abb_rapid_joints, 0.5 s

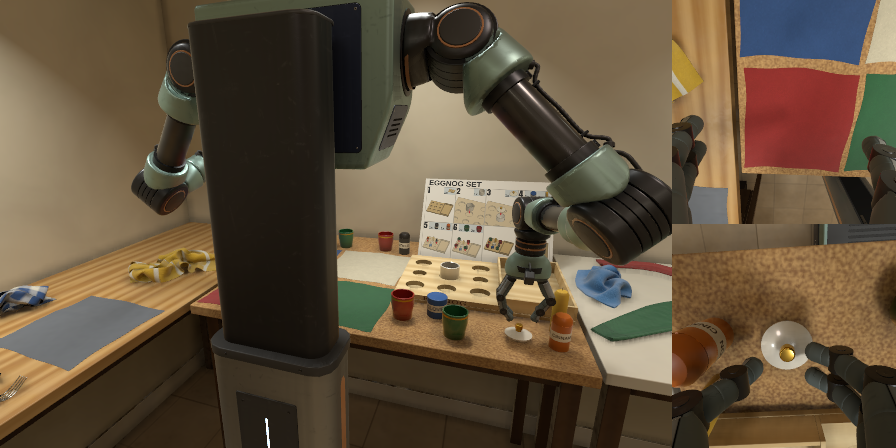R joints -27 43 113 38 -81 -74, 292 -389 62, 0 0 -100, 0 100 0, 34, tips 0 -26 145, 12 25 147, -12 25 147. L joints 4 37 118 42 -115 108, 406 358 223, 0 -1 -100, 0 -100 1, 126, tips 0 75 145, 12 -74 147, -12 -74 147. Torso joints 845. Base. Camera -592 -282 510, 90 34 -28, 35 -94 -2
T_ROB_R: MoveAbsJ [-27.0,42.6,113.1,37.7,-80.9,-74.4], vmax, fine, tool0;
T_ROB_R: g_MoveTo 34.2;
T_ROB_R: Set_thumb [0.0,-26.0,145.4];
T_ROB_R: Set_index [11.5,25.5,147.0];
T_ROB_R: Set_middle [-11.5,25.1,147.0];
T_ROB_L: MoveAbsJ [4.0,37.3,117.8,42.3,-115.3,108.4], vmax, fine, tool0;
T_ROB_L: g_MoveTo 126.1;
T_ROB_L: Set_thumb [0.0,75.1,145.4];
T_ROB_L: Set_index [11.5,-74.1,146.5];
T_ROB_L: Set_middle [-11.5,-74.1,146.5];
Set_torso [844.9];
Set_base [0.0,0.0,0.0];

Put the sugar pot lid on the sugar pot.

T_ROB_R: MoveAbsJ [-26.8,41.8,112.5,37.2,-80.8,-70.3], vmax, fine, tool0;
T_ROB_R: g_MoveTo 34.5;
T_ROB_R: Set_thumb [0.0,-26.4,145.8];
T_ROB_R: Set_index [11.5,25.5,147.1];
T_ROB_R: Set_middle [-11.5,25.2,147.3];
Set_base [-0.1,0.0,0.0];
